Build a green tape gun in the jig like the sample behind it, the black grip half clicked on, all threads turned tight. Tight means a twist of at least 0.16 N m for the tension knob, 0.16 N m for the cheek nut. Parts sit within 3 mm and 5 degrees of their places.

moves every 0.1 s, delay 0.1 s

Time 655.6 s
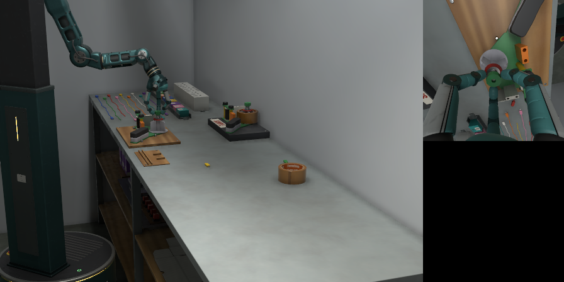C516 R440659917500600500413500549032t500476652i521512653m479512653e359600922

Rt500502500i497498499m503499500
R499501499t500504500i495497499m504497500
Rt500504500i495497500
R500500499500503501500t500504500i501500500m505497500
R501499499500516501500t500501500i498499499m503498499
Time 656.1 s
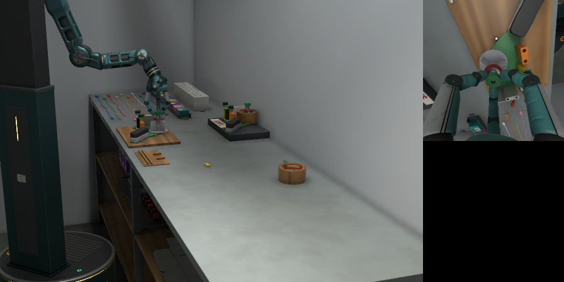C516 R440659917500600500413500550026t500478653i519511653m482510653e359599922

R501500499499532501500t500504498i493496496m507496496
R500500500499545500500t500506497i491495496m508495495
R500500500500552500500m507496496
R500499500500555500500t500507497m508496496
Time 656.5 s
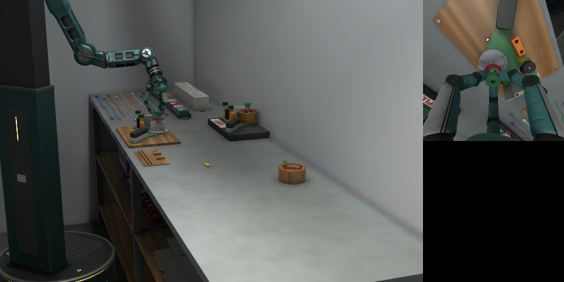C516 R440659917500600500447500585024t500479652i518510652m483510652e367596925

R499499500499556500500i491495496m509495496
R499499500499556500500t500508497i490494496m510494495
R499499500500556500500
R499499500500556501500i491494496
